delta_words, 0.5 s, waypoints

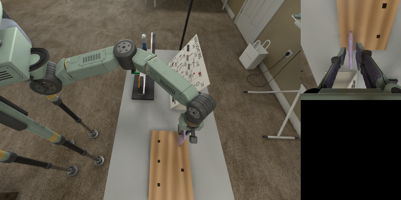R 169 616 216, 0 100 0, -100 0 5, 25. Base. Camera 1475, 1 84 54, 100 -2 0

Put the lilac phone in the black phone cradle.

R right 0 tipaway 0 close 25 B500500500
